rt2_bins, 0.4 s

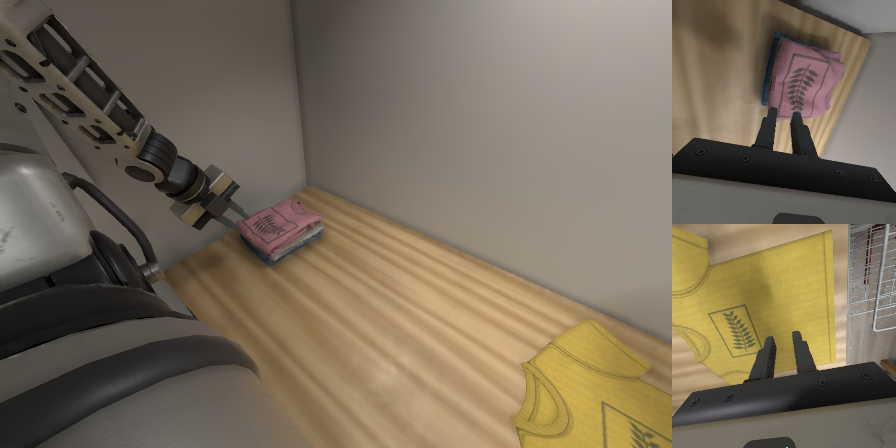R 437 -381 958, 0 0 -100, 2 -100 0, 24. L 282 484 966, 47 1 -88, 88 -5 47, 20. Base. Head 40 40. Camera 106 54 1303, 59 49 -65, 64 -77 0

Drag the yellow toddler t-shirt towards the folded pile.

0 128 128 128 128 128 128 199 133 123 136 126 144 127 208 128 128 128 128 128
